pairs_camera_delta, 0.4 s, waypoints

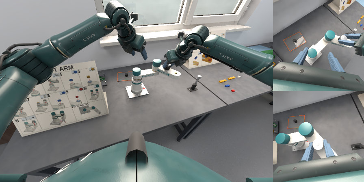R 177 -145 543, -18 21 96, 95 -23 22, 33. L 13 -184 490, 35 26 90, 79 43 -44, 67. Base. Head 0 45. Camera 496, 0 -71 -71

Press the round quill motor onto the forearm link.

R: position x=+0 y=+0 z=+0 rotation rx=+0.2 ry=-0.5 rz=-0.1 grip=+17 | L: position x=+0 y=+0 z=+0 | base forward=+0 left=+0 turn_left=+0.0 | head pan=-0.4 tilt=-0.2
